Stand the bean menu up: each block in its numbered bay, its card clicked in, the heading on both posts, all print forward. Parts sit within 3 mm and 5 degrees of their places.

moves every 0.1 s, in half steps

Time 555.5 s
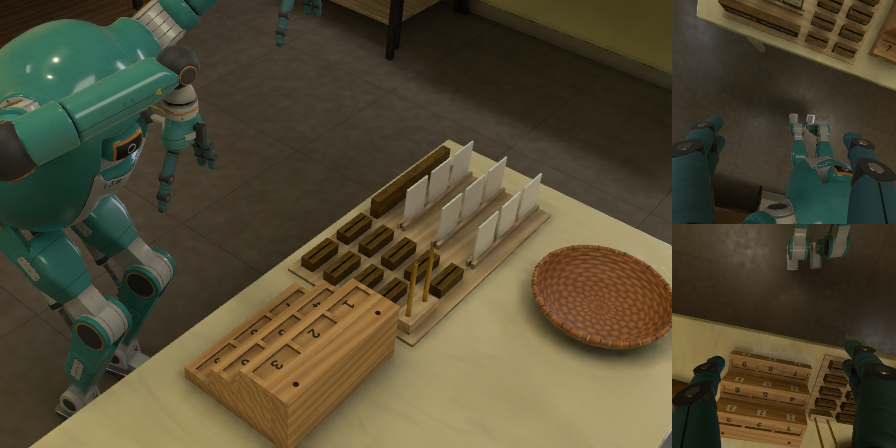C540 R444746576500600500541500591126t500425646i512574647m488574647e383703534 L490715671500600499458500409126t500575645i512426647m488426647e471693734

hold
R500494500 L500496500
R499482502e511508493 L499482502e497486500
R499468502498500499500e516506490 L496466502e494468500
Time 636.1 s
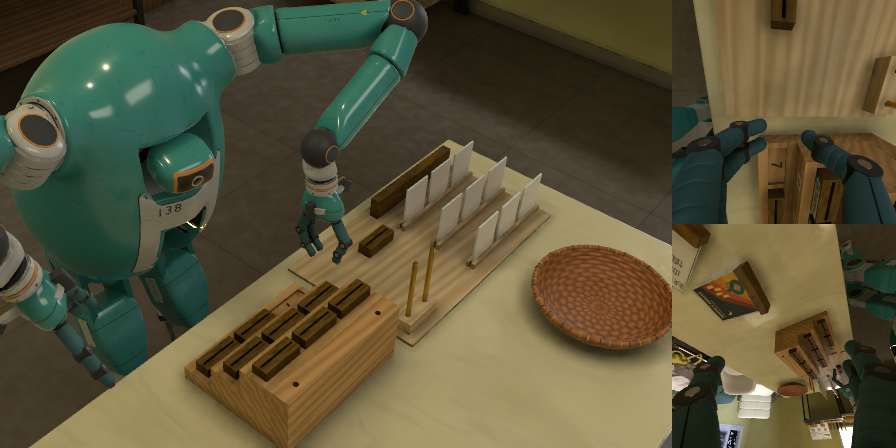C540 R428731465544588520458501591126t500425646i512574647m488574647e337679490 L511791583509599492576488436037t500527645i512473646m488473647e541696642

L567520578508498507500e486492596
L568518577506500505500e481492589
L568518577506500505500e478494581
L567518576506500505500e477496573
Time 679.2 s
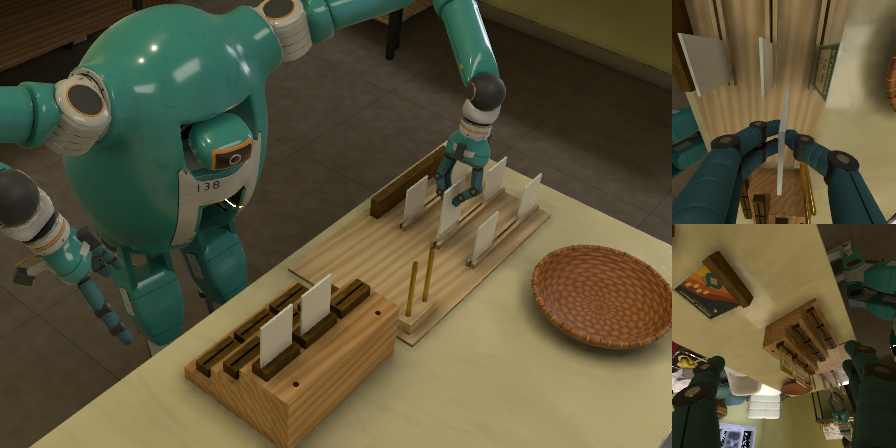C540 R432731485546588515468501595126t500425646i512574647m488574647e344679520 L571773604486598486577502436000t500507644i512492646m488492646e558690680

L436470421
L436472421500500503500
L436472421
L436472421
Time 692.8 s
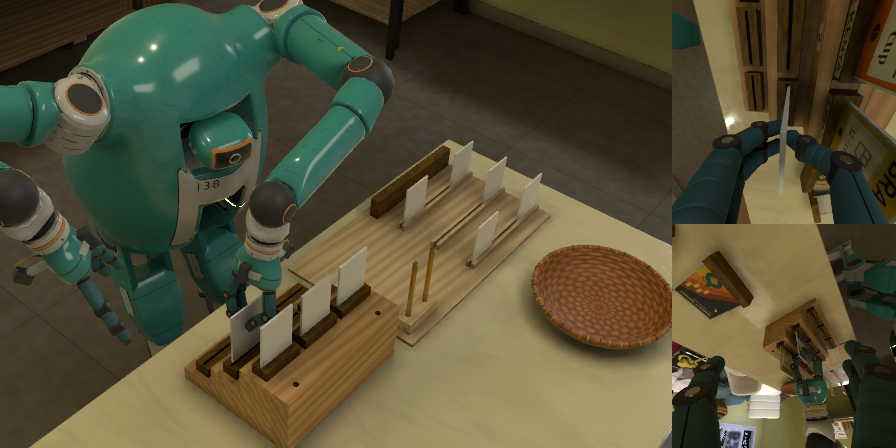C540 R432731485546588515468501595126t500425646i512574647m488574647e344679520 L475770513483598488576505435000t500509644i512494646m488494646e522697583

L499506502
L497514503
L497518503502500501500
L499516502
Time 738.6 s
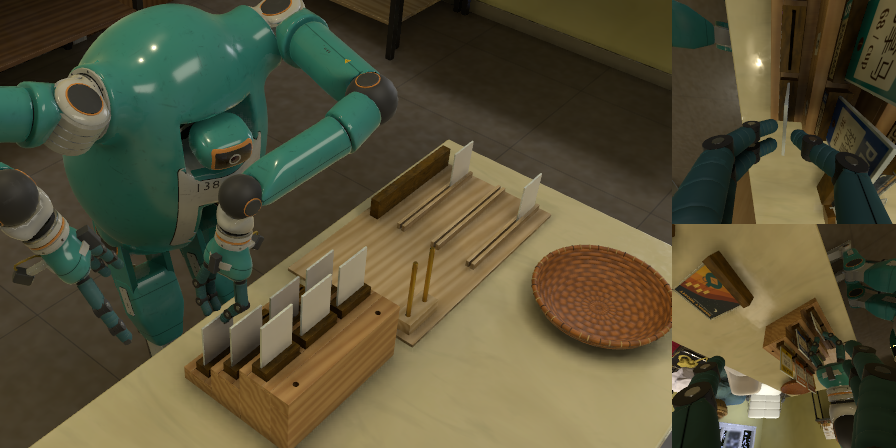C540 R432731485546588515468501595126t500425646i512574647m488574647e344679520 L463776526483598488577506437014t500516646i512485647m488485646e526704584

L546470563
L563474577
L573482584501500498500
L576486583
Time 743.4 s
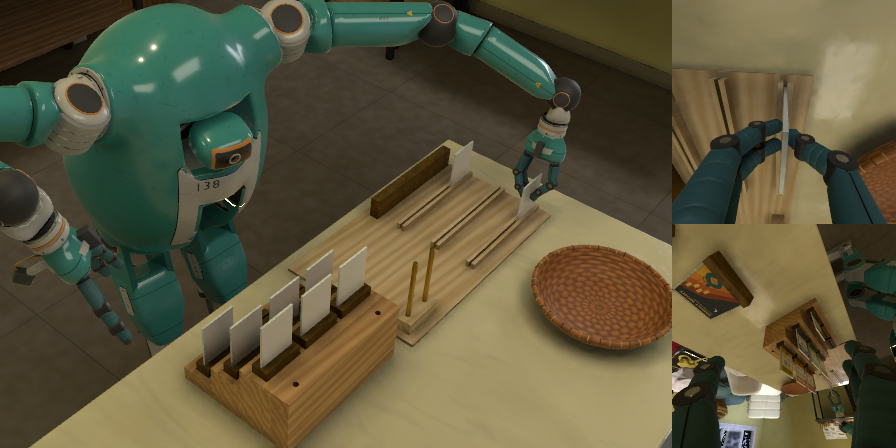C540 R432731485546588515468501595126t500425646i512574647m488574647e344679520 L622796642488598485577499436001t500509647i512491647m488490647e562713673

Lt500495497i500504498m500503498
L500500500t500486492i500511494m500510495
L500496500t500477486i500518490m500517491
L500486500t500476485i500519490m500519491
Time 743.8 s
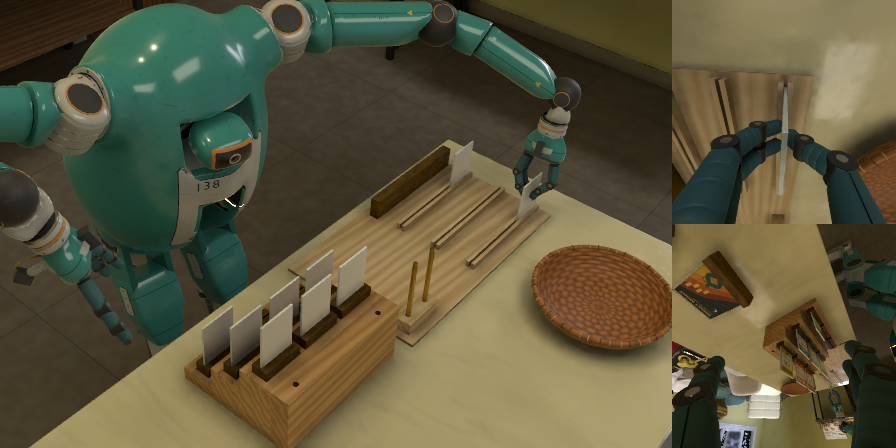C540 R432731485546588515468501595126t500425646i512574647m488574647e344679520 L622796642488598485577500436000t500507645i512492646m488492646e562713673

L500474500
L497466497
L475468486
L450476473
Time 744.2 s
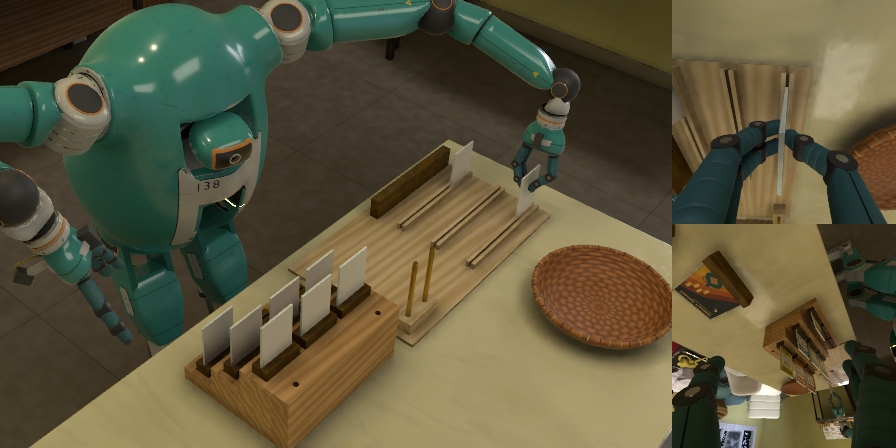C540 R432731485546588515468501595126t500425646i512574647m488574647e344679520 L619789640488598485577499436000t500507645i512492646m488492646e562708677

L427484459
L411488450
L403488444500500503500
L402490442e487472521
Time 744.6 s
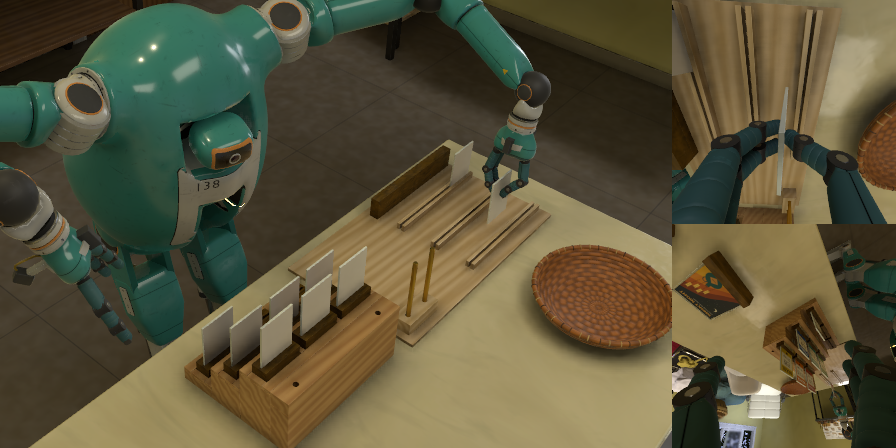C540 R432731485546588515468501595126t500425646i512574647m488574647e344679520 L600787630488598485577500436000t500507645i512492646m488492646e558700685

L402492442e491472511
L401492444e493482508
L402488442e497486500
L401494444500500503500e503496490
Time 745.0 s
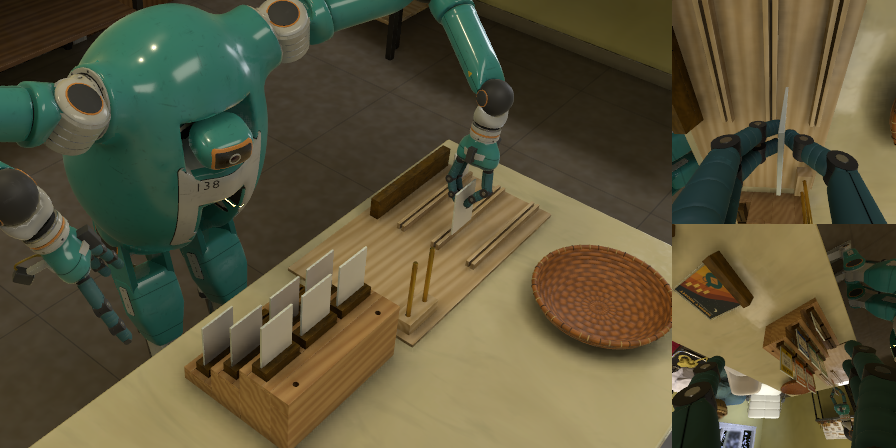C540 R432731485546588515468501595126t500425646i512574647m488574647e344679520 L579785617488598485577500436000t500507645i512492646m488492646e556696687

L402492442500500503500
L403492444500500503500
L402492442
L402492442
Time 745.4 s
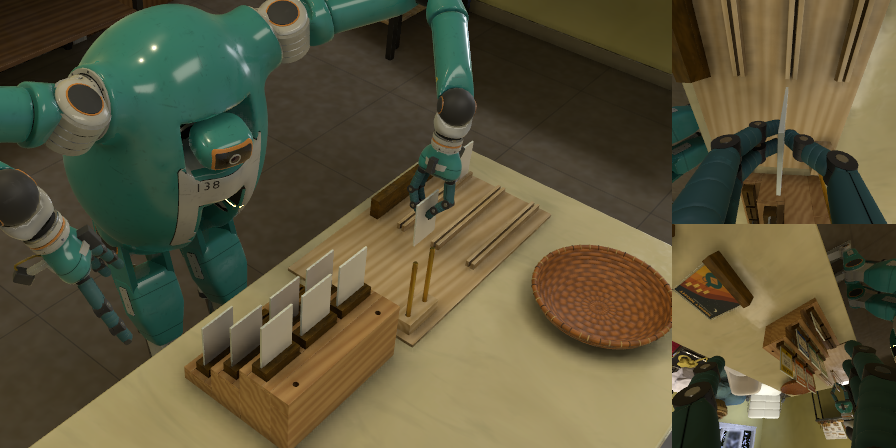C540 R432731485546588515468501595126t500425646i512574647m488574647e344679520 L558783605487598486577501436000t500507645i512492646m488492646e558696683

L403494444502500501500
L403494444e519506440
L402496442500500503500e519506432
L401496444e517510425
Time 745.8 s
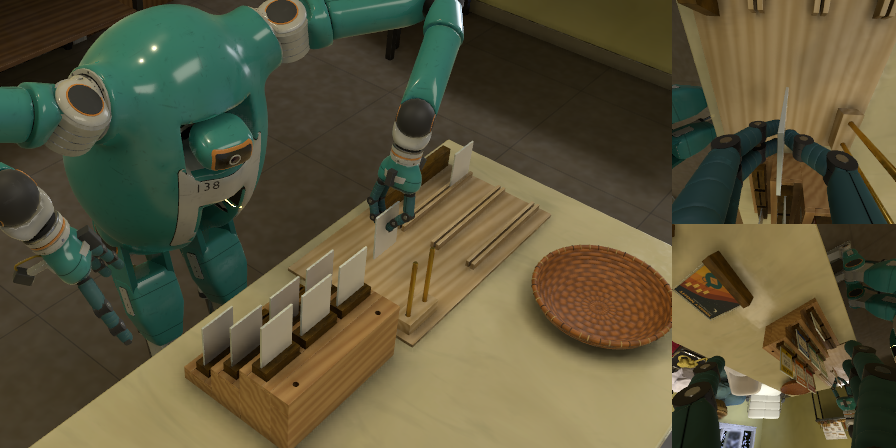C540 R432731485546588515468501595126t500425646i512574647m488574647e344680520 L537782593486598486577502436000t500507645i512492646m488492646e562697670

L402496445e512512413
L402498445
L405498442500500503500
L403498441
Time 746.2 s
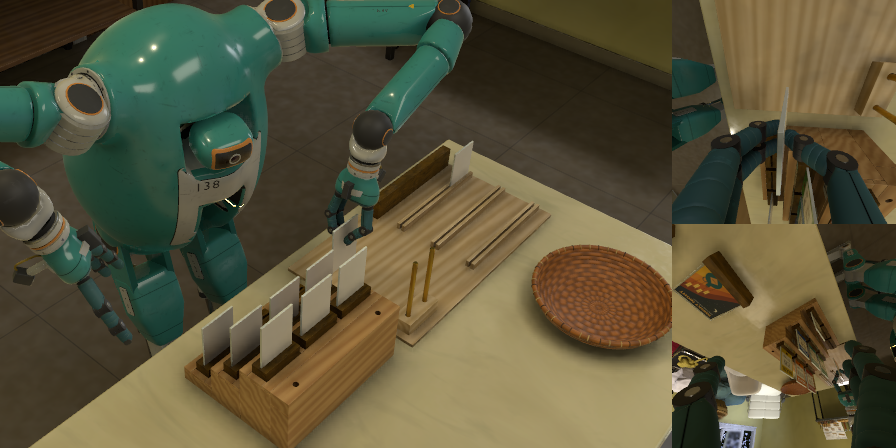C540 R432731485546588515468501595126t500425646i512574647m488574647e344679520 L516782581485598487576503436000t500507645i512492646m488492646e564701651

L404498439
L406498438e475512381
L408498432502500501500e465508381
L414496429t500478487i500520490e457510387
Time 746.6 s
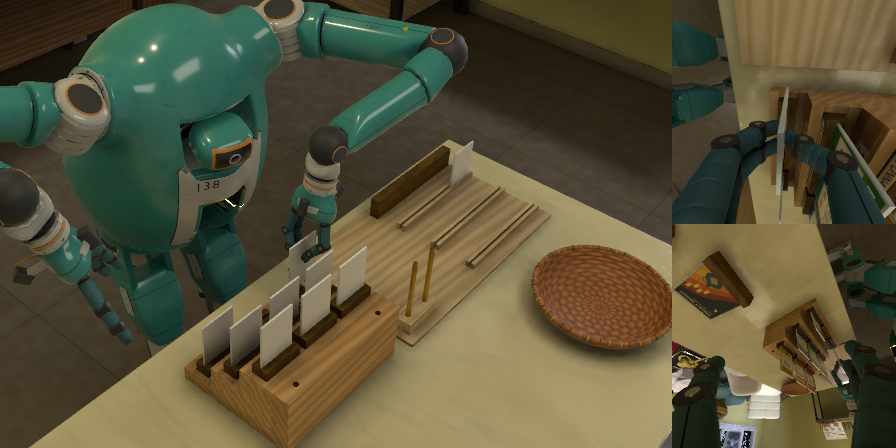C540 R432731485546588515468501595126t500425646i512574647m488574647e344679520 L495781567484598488576504436000t500507645i512492646m488492646e560704625

L419494423e451510395
L424494419e446508404
L437496417499500502500e444508418
L450500423
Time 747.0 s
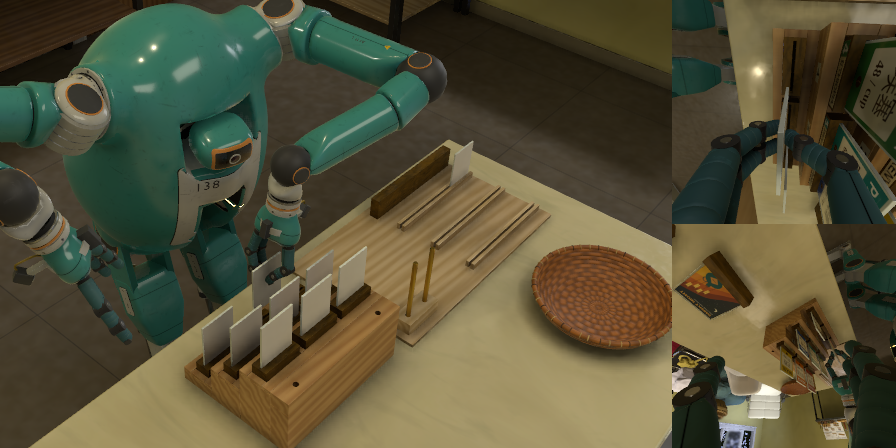C540 R432731485546588515468501595126t500425646i512574647m488574647e344679520 L480780549484598488576505436000t500507645i512492646m488492646e548706604

L469510444
L483518467
L495514485499500502500
hold
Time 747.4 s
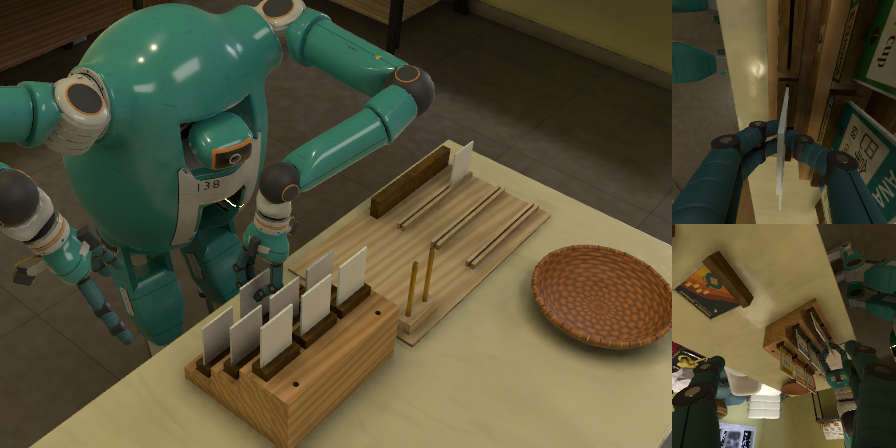C540 R432731485546588515468501595126t500425646i512574647m488574647e344679520 L477783543483598488576505436000t500507645i512492646m488492646e542709598

hold
hold
hold
L500508500
L500514500502500501500
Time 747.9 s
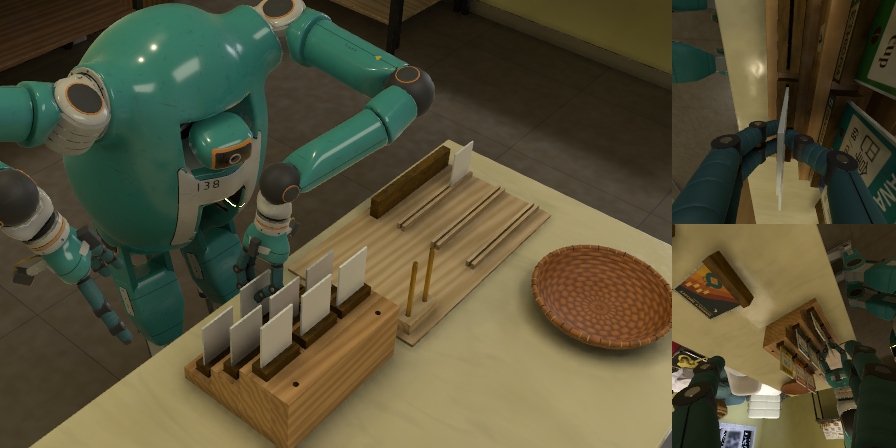C540 R432731485546588515468501595126t500425646i512574647m488574647e344679520 L477784543483598488576505436000t500507645i512492646m488492646e542709598

L500518500
L500516500
L500514500
L500510500
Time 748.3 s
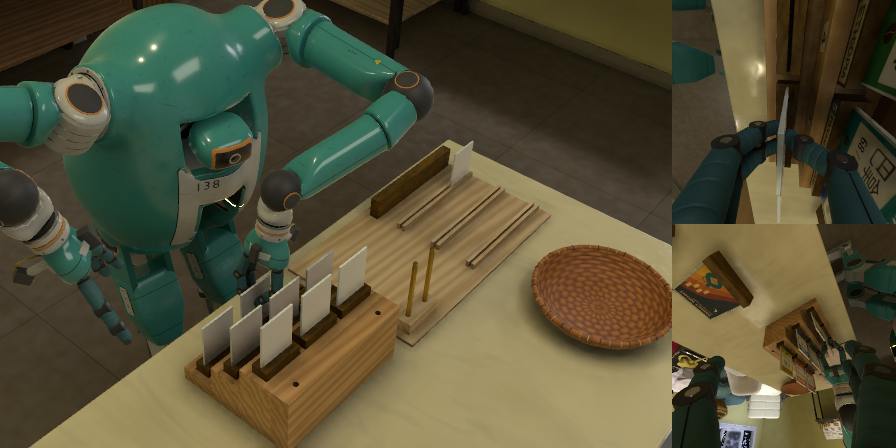C540 R432731485546588515468501595126t500425646i512574647m488574647e344679520 L477787543482598488576506436000t500507645i512492646m488492646e542711598

hold
Lt500478488m500519490
hold
hold
L500508500
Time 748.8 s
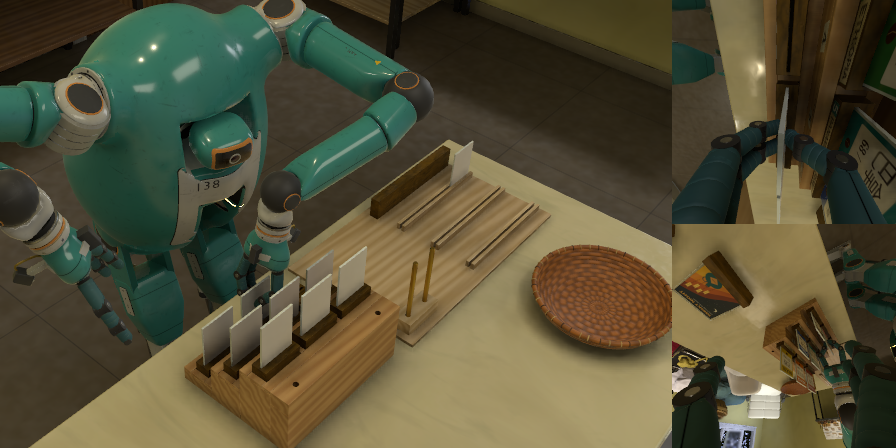C540 R432731485546588515468501595126t500425646i512574647m488574647e344679520 L477787543482598488576506436000t500507645i512492646m488492646e542712598

L500516500
L500518500
L502518501
L500516500
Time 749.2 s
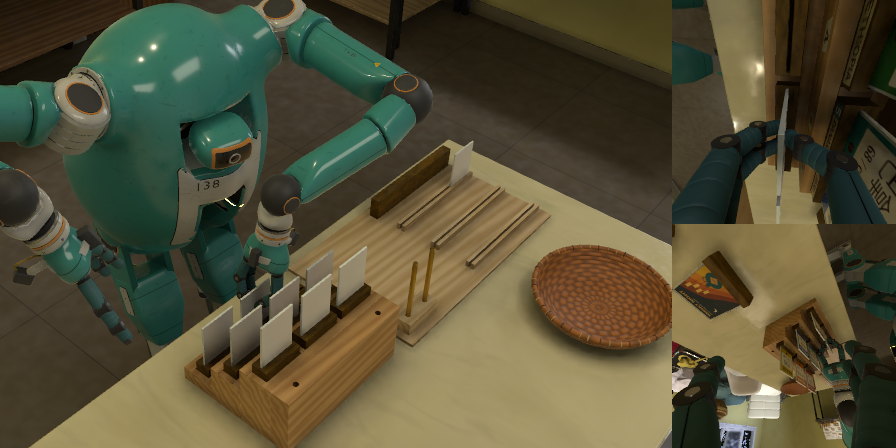C540 R432731485546588515468501595126t500425646i512574647m488574647e344679520 L477789543482598488576506436000t500507645i512492646m488492646e542713598

L500510500501498498500
L500506500
L500500500
L500494500
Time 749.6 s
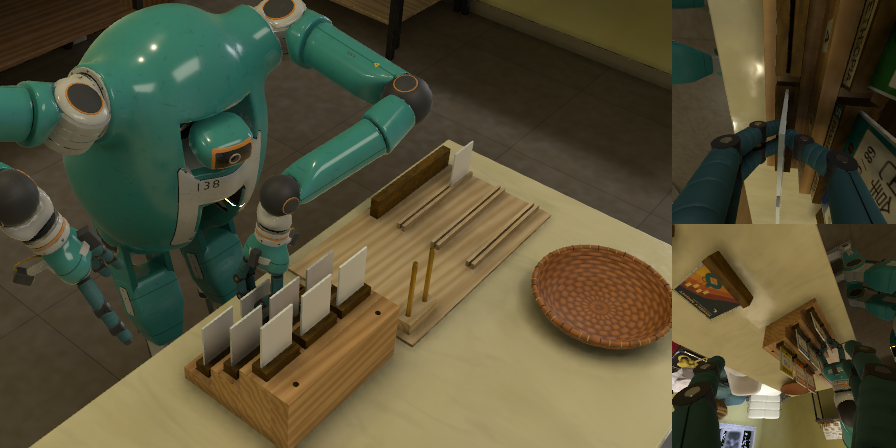C540 R432731485546588515468501595126t500425646i512574647m488574647e344679520 L477789543483598488577506436000t500507645i512492646m488492646e542713597

L500492500
L500492500
hold
L500498500
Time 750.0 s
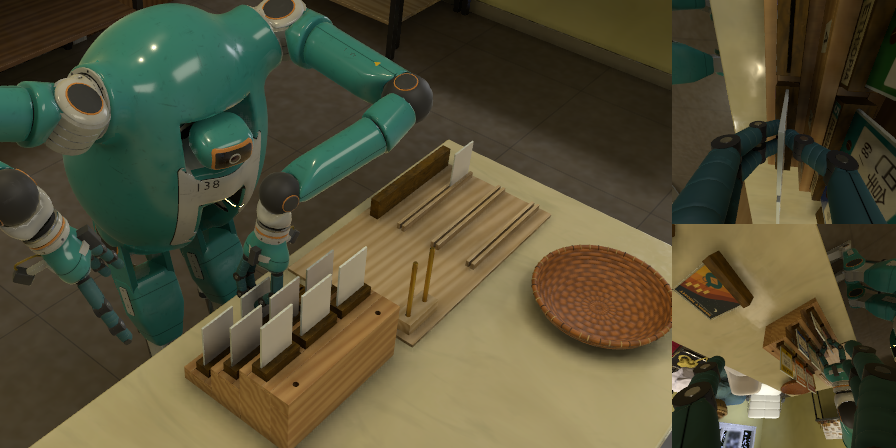C540 R432731485546588515468501595126t500425646i512574647m488574647e344679520 L477788543483598488577506436000t500507645i512492646m488492646e542712597

L500498500
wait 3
L500504500t500488495i500510496m500510496
L500510500t500499500i500501500m500501500
Lt500501500i500499500m500499500
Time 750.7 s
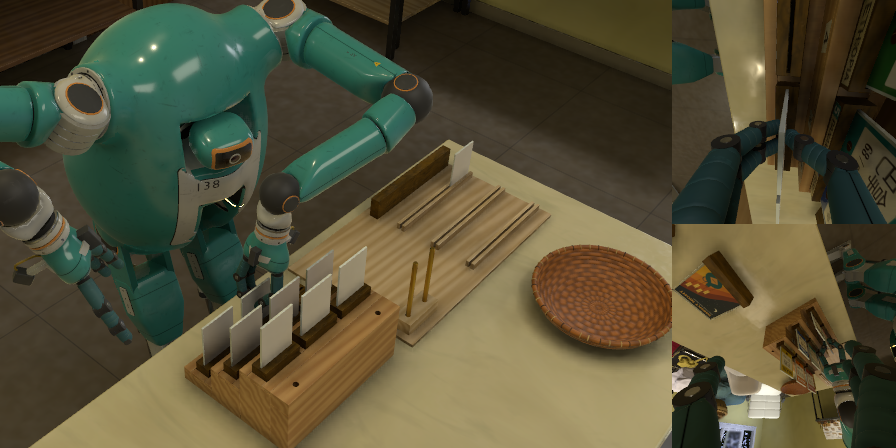C540 R432731485546588515468501595126t500425646i512574647m488574647e344679520 L477789543483598488577506436000t500508646i512492647m488491646e542713597

Lt500502500i500497500m500497500
Lt500503499i500496499m500497499
Lt500507499i500495499m500494499
Li500496500m500495500
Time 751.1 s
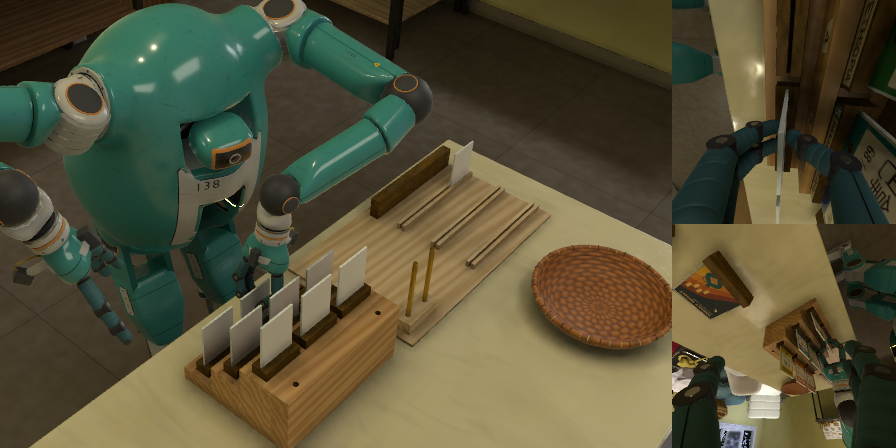C540 R432731485546588515468501595126t500425646i512574647m488574647e344679520 L477789543483598488577506436006t500511645i512488646m488488646e542713597

Lm500497501
Lt500502501
L500496500
L500490500
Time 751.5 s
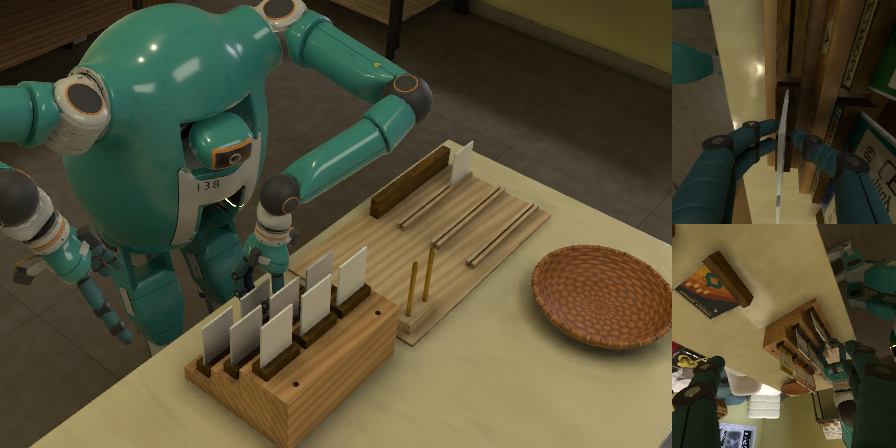C540 R432731485546588515468501595126t500425646i512574647m488574647e344679520 L477789543483598488577506436014t500516646i512485646m488485647e542713597

L501480498
L501468498
L500450500
L503440505
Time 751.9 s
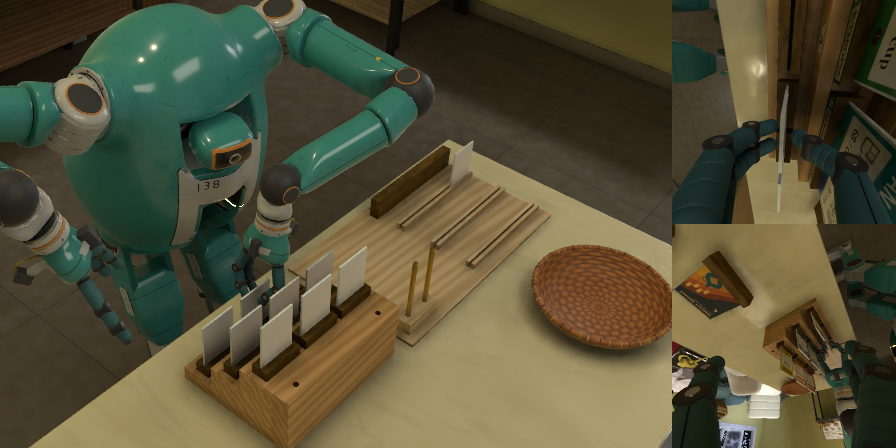C540 R432731485546588515468501595126t500425646i512574647m488574647e344679520 L477782543483598488577506436014t500516646i512485646m488485647e542709598

L514446520
L529462540
L546476563e546472560
L559484579
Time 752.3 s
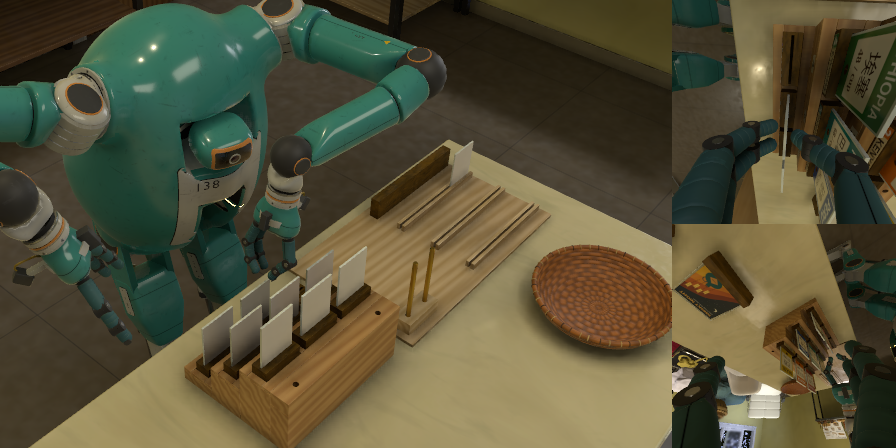C540 R432731485546588515468501595126t500425646i512574647m488574647e344679520 L483773551483598488577506436014t500516646i512485646m488485647e549702606

L565492584498500499500
L569498583
L573502581
L573504581
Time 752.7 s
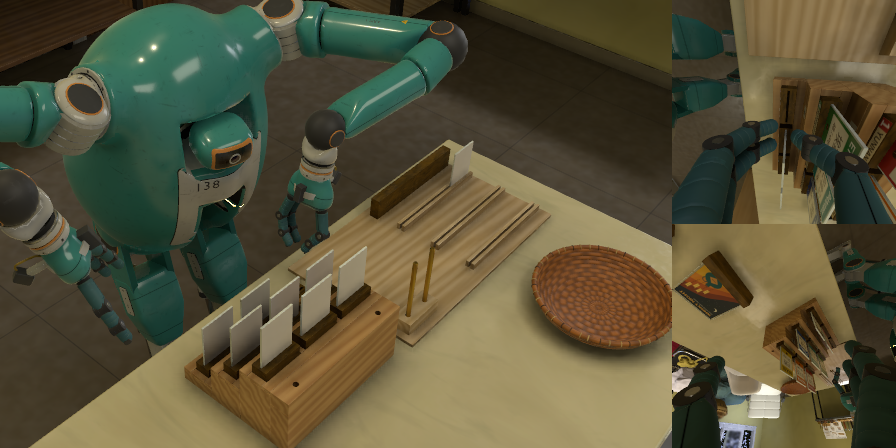C540 R432731485546588515468501595126t500425646i512574647m488574647e344679520 L498772569484598487577504436014t500516646i512485646m488485647e560700628

L574506579501502498500e526486614
L576506578
L576506578501500498500
L576508578
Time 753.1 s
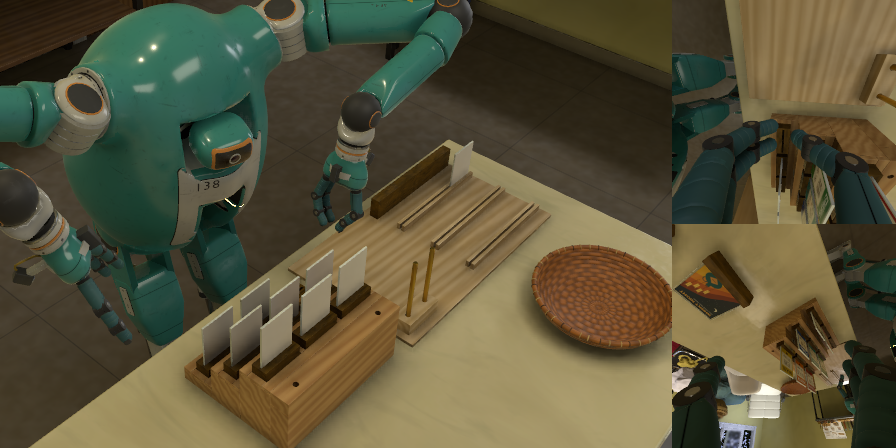C540 R432731485546588515468501595126t500425646i512574647m488574647e344679520 L514773586484598487577504436014t500516646i512485646m488485647e564698654

L573510578
L573510578498500499500
L574510579
L574508579
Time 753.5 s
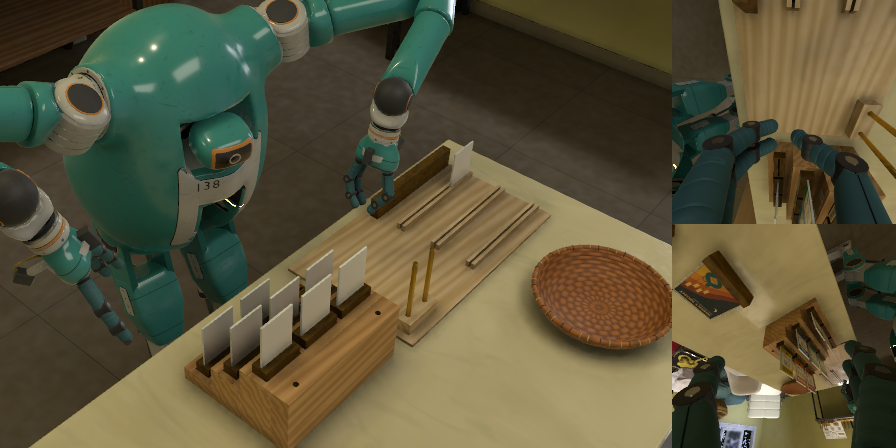C540 R432731485546588515468501595126t500425646i512574647m488574647e344679520 L530775603485598486577503436014t500516646i512485646m488485647e559695679

L571508580501500498500
L570510581
L570510581
L570508584498500499500
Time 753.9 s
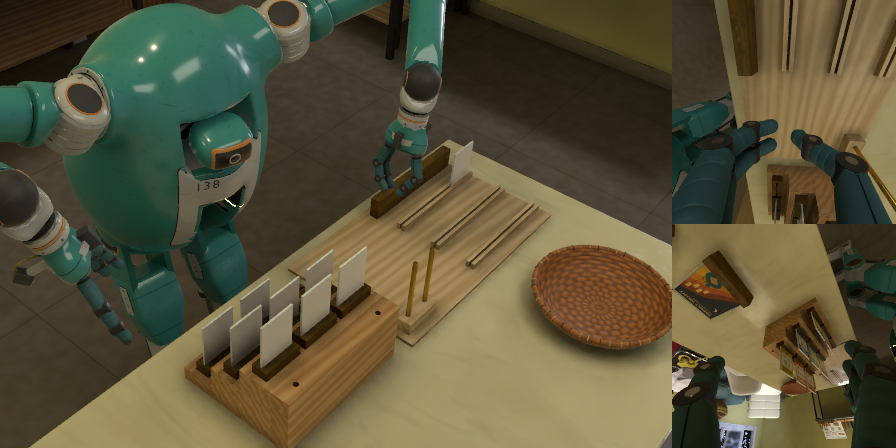C540 R432731485546588515468501595126t500425646i512574647m488574647e344679520 L545777620485598486577502436014t500516646i512485646m488485647e550690697

L569506583
L568506584
L568506584501500498500
L569506583
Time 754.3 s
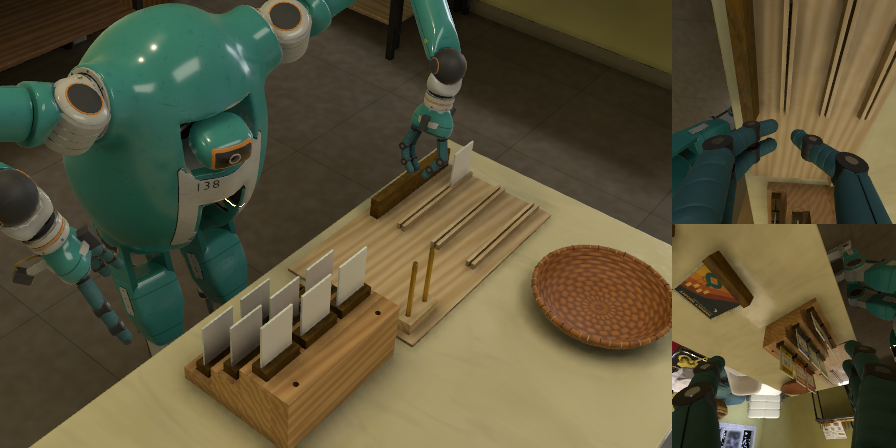C540 R432731485546588515468501595126t500425646i512574647m488574647e344679520 L560779638486598485577501436014t500516646i512485646m488485647e540686707

L570504584500500497500e474496525
L570502584
L569500583
L566502583
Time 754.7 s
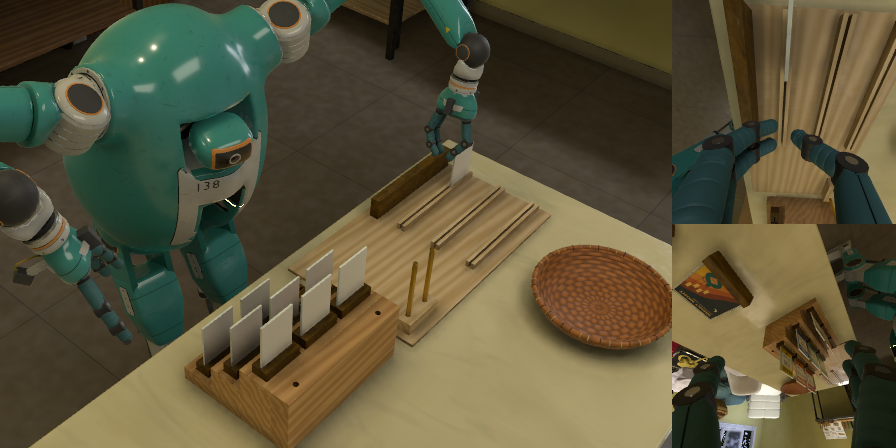C540 R432731485546588515468501595126t500425646i512574647m488574647e344679520 L575779656487598485577500436014t500516646i512485646m488485647e536685711

L563504575
L556508564498502499500
L538514545
L520518525501500498500
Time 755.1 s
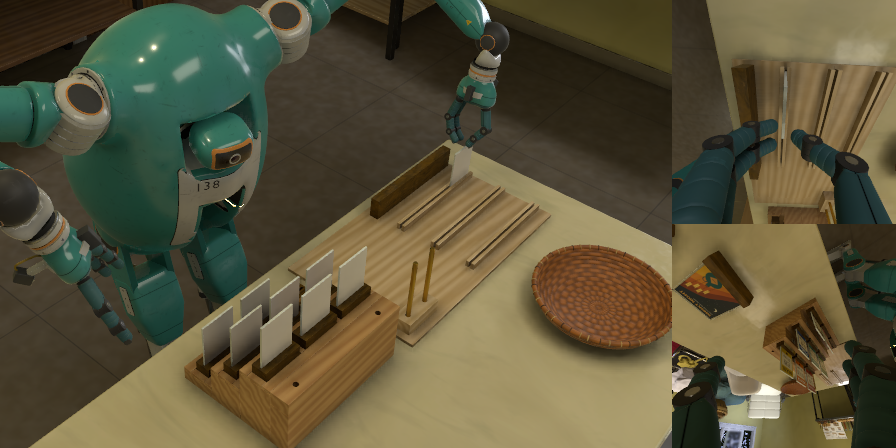C540 R432731485546588515468501595126t500425646i512574647m488574647e344679520 L587781670487598484577499436014t500516646i512485646m488485647e537686710

L508512509
L503504503
hold
hold
hold
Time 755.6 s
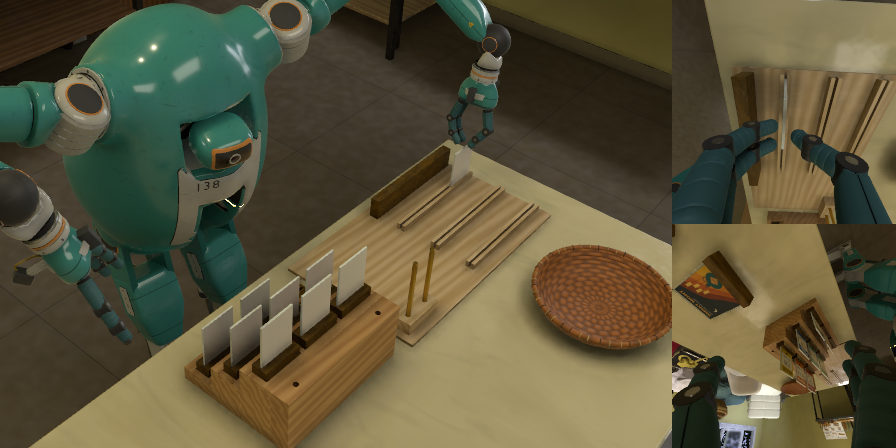C540 R432731485546588515468501595126t500425646i512574647m488574647e344679520 L588782671488598485577500436014t500516646i512485646m488485647e538686709

L500520500498500499500
L500540500
L500556500
L502560501t500495500i500504500m500504500
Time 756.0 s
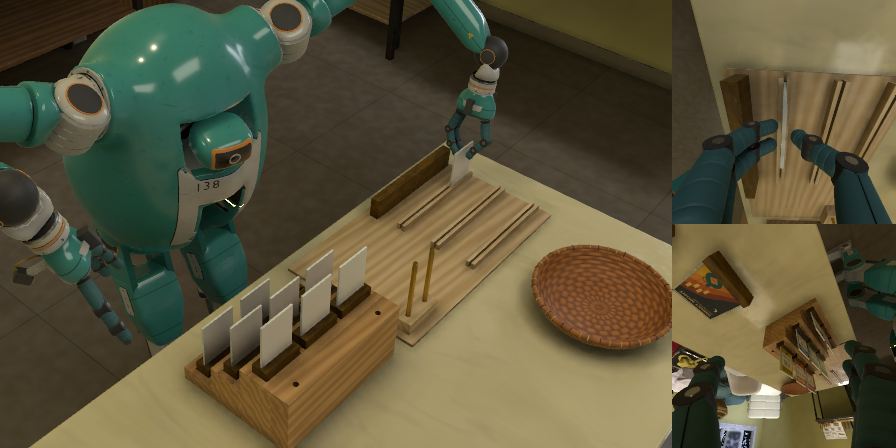C540 R432731485546588515468501595126t500425646i512574647m488574647e344679520 L588791671488598484577499436014t500516646i512485646m488485647e541688707

L502546501t500494500m500505500
L499524502t500494500i500505500m500505500
L500508500t500494500i500505500m500505500
Lt500494500i500505500m500505500
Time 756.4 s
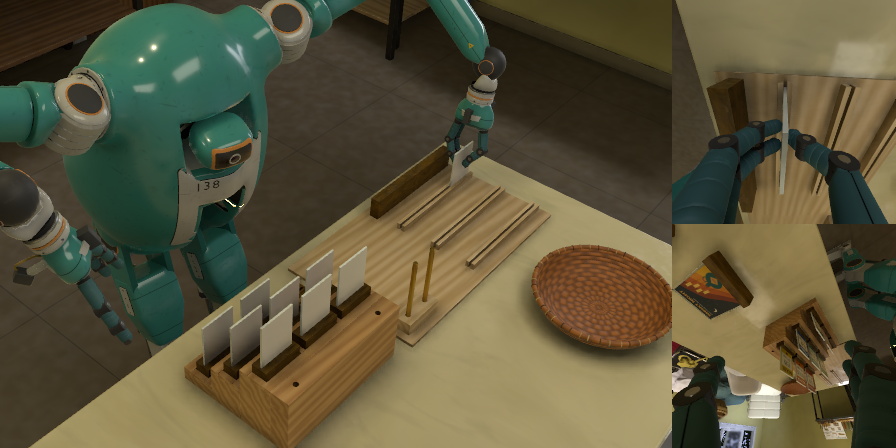C540 R432731485546588515468501595126t500425646i512574647m488574647e344679520 L588796671488598484577499436002t500509646i512490647m488490647e543690705

L500500500t500497500i500505500m500505500
Lt500494497i500504498m500504498
Lt500485492i500511495m500511495
L500496500t500477486i500517491m500517491
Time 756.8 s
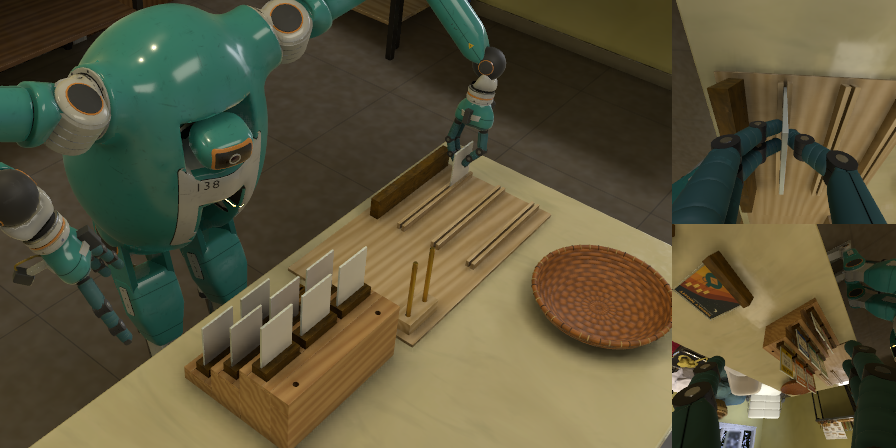C540 R432731485546588515468501595126t500425646i512574647m488574647e344679520 L588796671488598484577499436000t500508646i512492647m488492647e543690705

L500488500t500475485i500519490m500519490
L500474500i500519490m500519490
L498466496
L483468480
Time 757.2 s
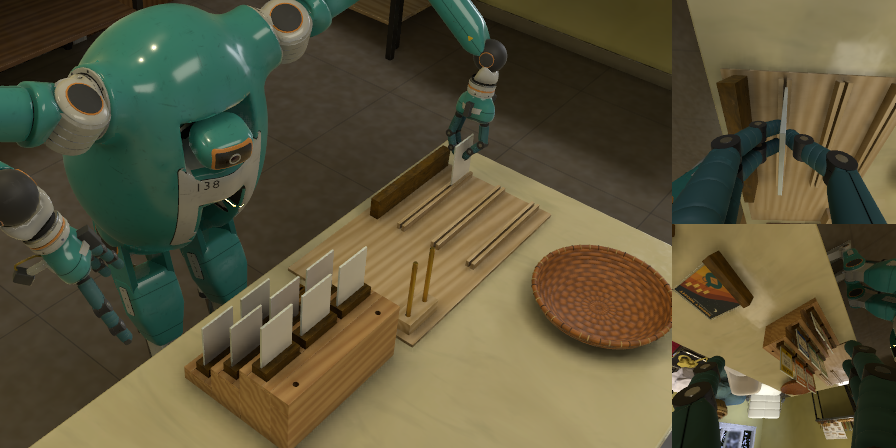C540 R432731485546588515468501595126t500425646i512574647m488574647e344679520 L587791671488598484577499436000t500507645i512492646m488492646e541689707

L467476461
L449486440502500501500
L437490425
L431492417
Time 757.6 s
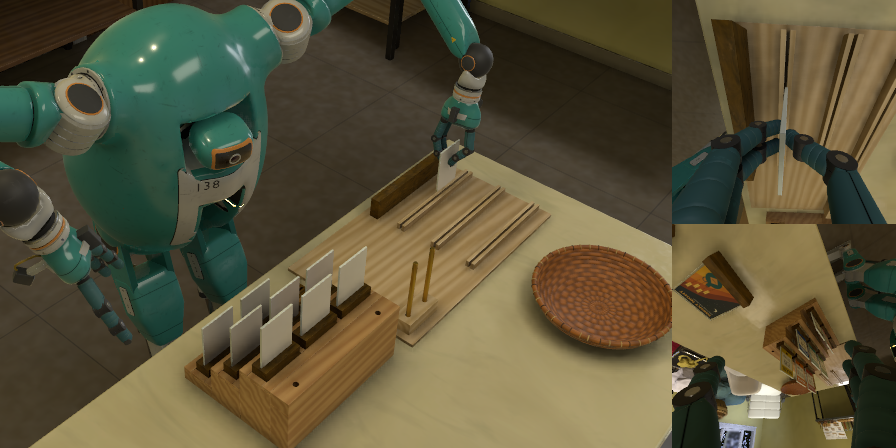C540 R432731485546588515468501595126t500425646i512574647m488574647e344679520 L576788657488598485577500436000t500507645i512492646m488492646e539686708

L432494416500500503500
L432494416
L434494414
L434494414
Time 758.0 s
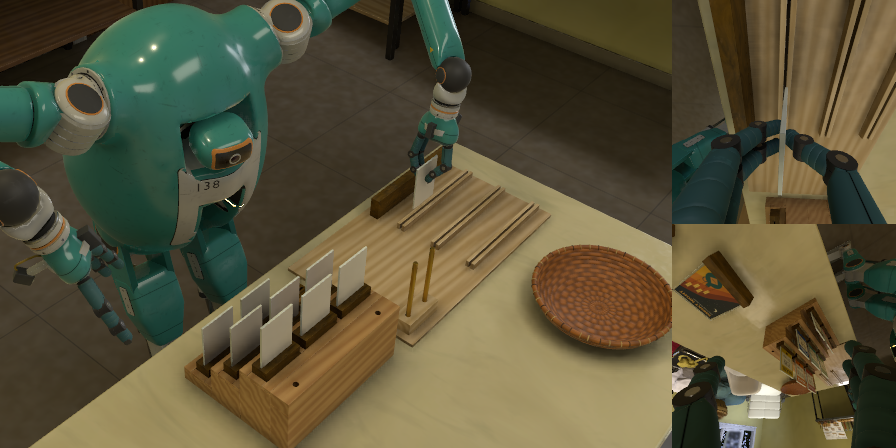C540 R432731485546588515468501595126t500425646i512574647m488574647e344679520 L561786639487598485577500436000t500507645i512492646m488492646e542688705

L432494416
L432494416500500503500
L431494417e540518447
L428494418e542514439
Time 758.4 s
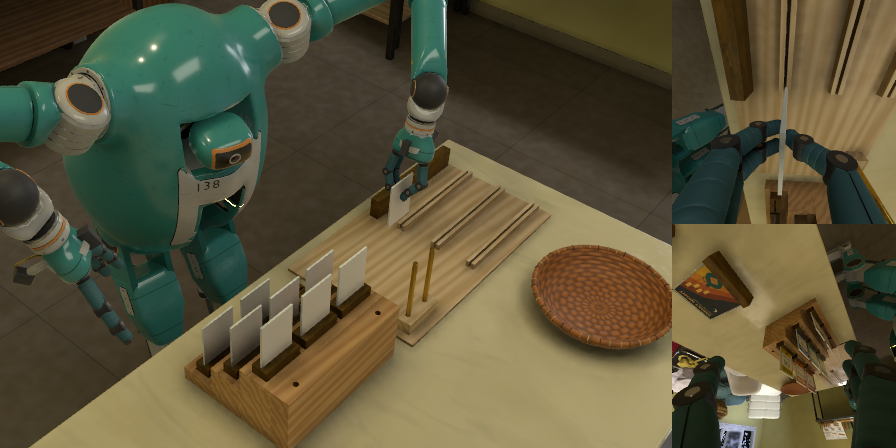C540 R432731485546588515468501595126t500425646i512574647m488574647e344679520 L547785621486598485577501436000t500507645i512492646m488492646e550692697

L427492419502500501500
L424496422
L424494422
L422496425
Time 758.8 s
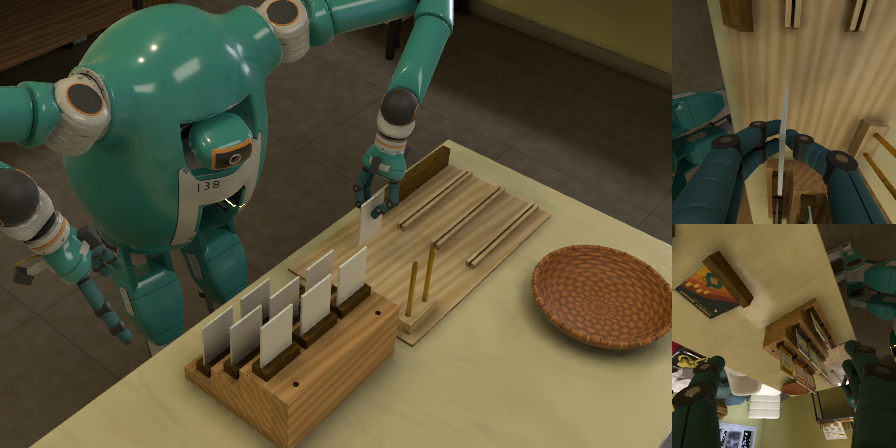C540 R432731485546588515468501595126t500425646i512574647m488574647e344679520 L530784604485598487576503436000t500507645i512492646m488492646e559696680

L421494427
L421494427500500503500e521520386
L421494427e514516383
L423494427e503518379
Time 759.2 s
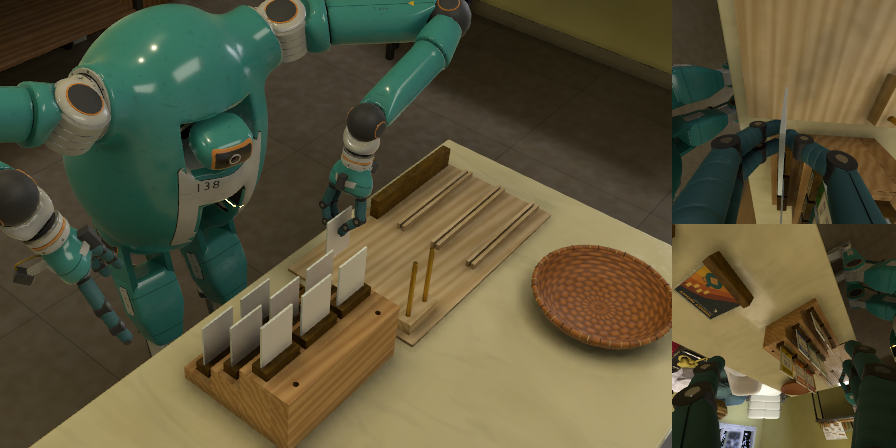C540 R432731485546588515468501595126t500425646i512574647m488574647e344679520 L513783588484598487576504436000t500507645i512492646m488492646e564701656

L423492424e493518379
L429492420502500501500e484514381
L434490417e476510387
L443492419500500503500e470510400
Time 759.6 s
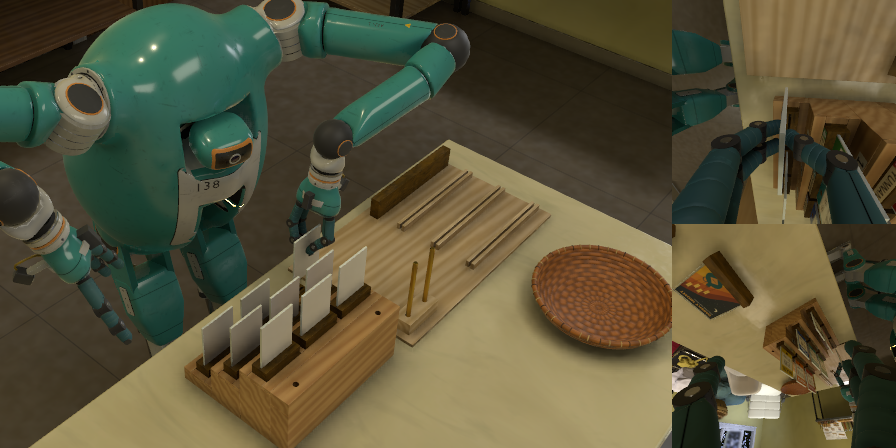C540 R432731485546588515468501595126t500425646i512574647m488574647e344679520 L498781571484598488576505435000t500507645i512492646m488492646e561704631

L455498427
L472506447
L485516471
L496514489
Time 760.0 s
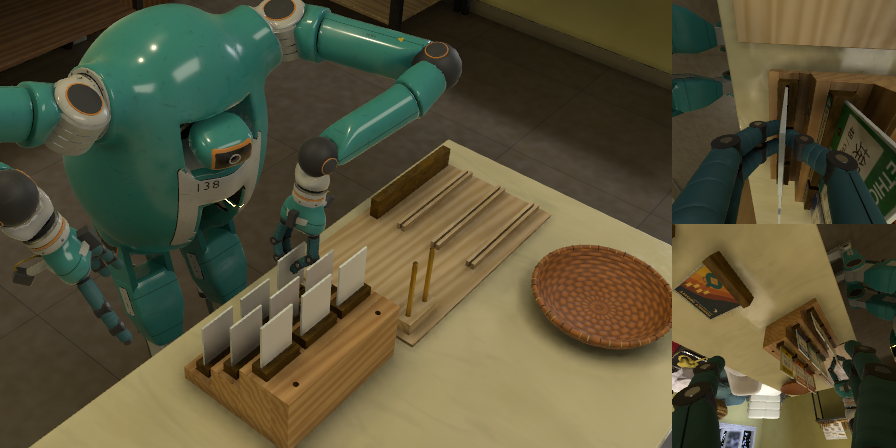C540 R432731485546588515468501595126t500425646i512574647m488574647e344679520 L493783562483598488576505436000t500507645i512492646m488492646e556707618

hold
L500500500
hold
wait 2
L499502502500500497500
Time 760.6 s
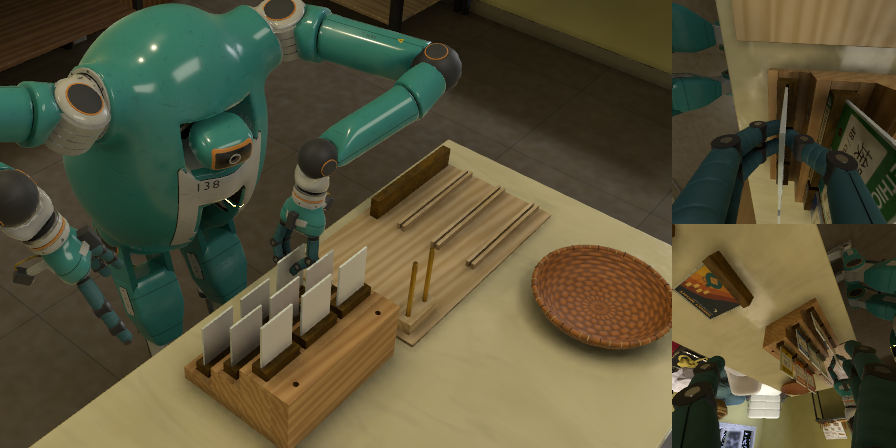C540 R432731485546588515468501595126t500425646i512574647m488574647e344679520 L493783561483598488576505436000t500507645i512492646m488492646e556708618

L497506503498502496500
L497508500
L500508500
L500512500
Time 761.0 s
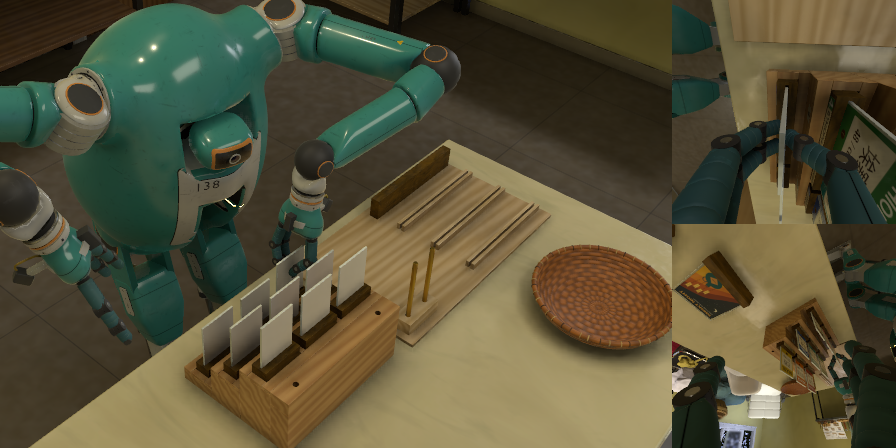C540 R432731485546588515468501595126t500425646i512574647m488574647e344679520 L492785562485598487576503435000t500507645i512492646m488492646e556708617

L500516500
L500514500
L500510500
hold
